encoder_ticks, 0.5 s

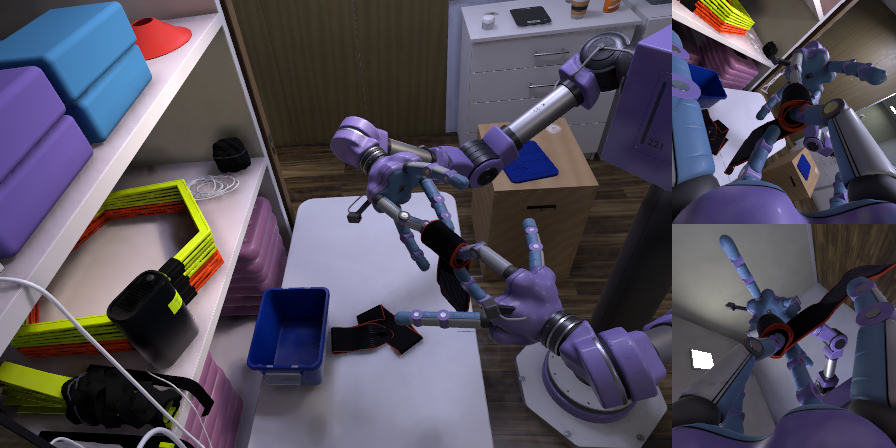R joints 53 14 74 139 -127 -108, 682 -125 546, 0 98 -22, -99 -3 -16, 3, tips 0 -12 182, 115 0 177, 1 11 183, -116 0 177. L joints 51 -5 72 116 -114 165, 700 -50 526, 0 -99 -14, 6 -14 99, 27, tips 0 24 178, 146 0 158, 0 -22 179, -146 0 157. Camera 1078 303 1140, -30 -66 -69, -83 54 -15
2654,2211,2891,3624,604,820,3,0,-12,182,115,0,177,1,11,183,-116,0,177,2632,1994,2871,3370,754,3922,27,0,24,178,146,0,158,0,-22,179,-146,0,157

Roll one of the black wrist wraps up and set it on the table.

2654,2211,2892,3624,605,820,0,0,4,174,115,0,177,0,-8,174,-116,0,177,2651,1996,2840,3370,756,3606,16,0,18,177,141,0,161,0,-15,176,-141,0,162
